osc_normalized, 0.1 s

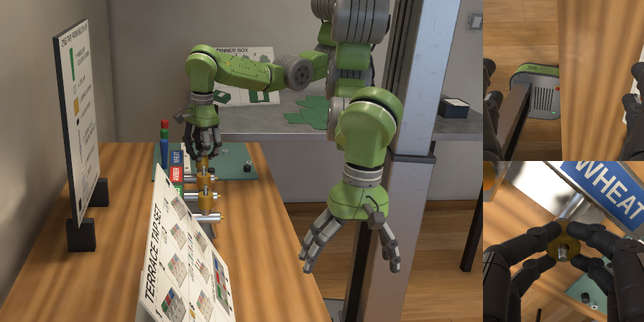R 438 87 152, 0 0 -100, 76 -65 0, 4, tips 19 -9 145, 18 11 145, -18 14 146, -18 -16 146. L 115 596 188, 0 0 -100, 99 13 0, 126, tips 18 74 147, 18 -74 147, -18 -74 147, -18 74 147. Base. Camera 278 1280 648, 4 -92 -39, -100 -6 4

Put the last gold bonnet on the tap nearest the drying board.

[-0.001, 0.004, -0.005, 0.000, 0.000, 0.000, 1.00, 0.000, 0.000, 0.000, 0.000, 0.009, 0.001, 0.000, 0.000, 0.000, 0.000, 0.000, 0.000, 0.000, 0.000, 0.000, 0.000, 0.000, 0.000, -1.00, 0.000, 0.000, 0.000, 0.000, 0.000, 0.000, 0.000, 0.000, 0.000, 0.000, 0.000, 0.000, 0.000, 0.000, 0.000]
